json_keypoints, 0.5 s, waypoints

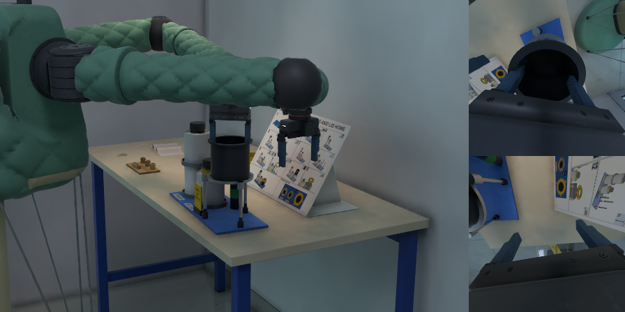R 702 -376 182, 0 0 -100, 100 -7 0, 110. L 531 -274 234, 0 0 -100, -66 75 0, 85. Base. Camera -720 -1828 697, 61 75 -24, 78 -63 0
{"right": {"points": [701.8, -375.7, 301.6, 637.2, -371.2, 181.5, 766.6, -379.9, 181.6]}, "left": {"points": [530.3, -274.0, 353.9, 496.0, -234.0, 233.9, 565.2, -313.1, 233.8]}, "base": [0.0, 0.0, 0.000]}

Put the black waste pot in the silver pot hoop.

{"right": {"points": [702.2, -375.7, 301.4, 637.7, -371.5, 181.3, 767.1, -380.2, 181.5]}, "left": {"points": [531.4, -273.6, 278.9, 495.1, -233.0, 159.1, 566.0, -314.1, 158.6]}, "base": [0.1, 0.0, -0.001]}
